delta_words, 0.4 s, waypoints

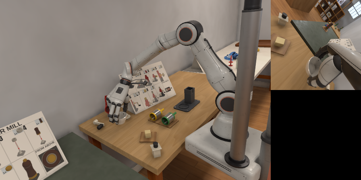R -158 566 1007, -19 98 10, -46 0 -89, 83, tips 22 13 177, 34 117 178, 9 119 178, -14 58 84, -30 58 76. Base. Camera 1480, -4 37 93, 99 11 0

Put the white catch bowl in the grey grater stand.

R right 83 up 35 away 39 cw 13 close 15t501518499i499491500m500491499r500501496l500501497 B500500500
